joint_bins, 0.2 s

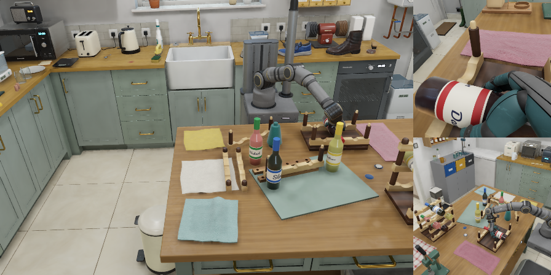R joints -28 58 -6 56 -140 -91 129, 409 294 65, -69 -22 -69, 2 95 -33, 51, tips 12 8 104, 20 72 105, 5 70 106. Torso joints 579. Base. Camera 1899 -311 908, -86 -2 -51, 0 100 -4

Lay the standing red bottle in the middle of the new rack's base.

128 128 128 128 128 128 128 166 128 127 128 127 129 128 128 130 127 128 128 128 128
